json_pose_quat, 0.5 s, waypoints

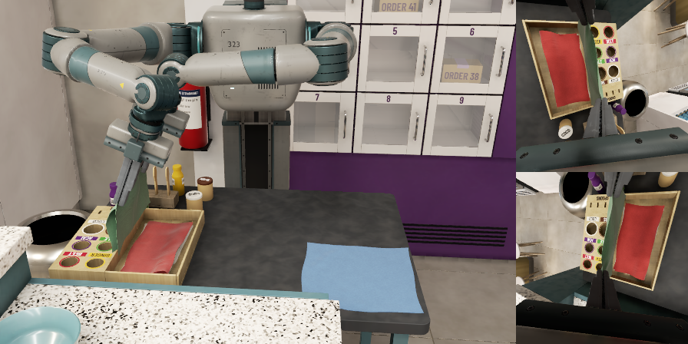R 672 -280 192, -3 -38 -92, 7 92 -38, 2. L 500 -269 192, -4 -38 -92, -7 -92 38, 2. Base. Camera 1724 40 731, -91 -2 -41, -2 100 -1
{"right": {"position": [0.672, -0.280, 0.192], "rotation": [0.009, -0.040, -0.980, 0.196], "gripper": 0.002}, "left": {"position": [0.500, -0.269, 0.192], "rotation": [0.196, 0.980, -0.039, -0.011], "gripper": 0.002}, "base": [0.000, 0.000, 0.000]}

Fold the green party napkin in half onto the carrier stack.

{"right": {"position": [0.669, -0.320, 0.183], "rotation": [0.011, -0.040, -0.974, 0.222], "gripper": 0.000}, "left": {"position": [0.497, -0.309, 0.183], "rotation": [0.225, 0.974, -0.036, -0.011], "gripper": 0.000}}
